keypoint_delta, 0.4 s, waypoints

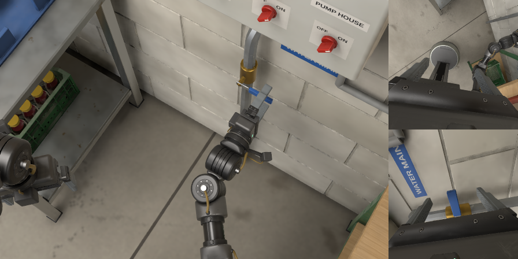R 120 1383 610, 54 0 84, 0 100 -1, 107. L -335 1014 268, 0 100 0, 98 0 21, 110. Camera 2183, -5 93 36, 100 5 0

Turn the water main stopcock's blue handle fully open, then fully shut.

R460501438500494500500503500 L500501501
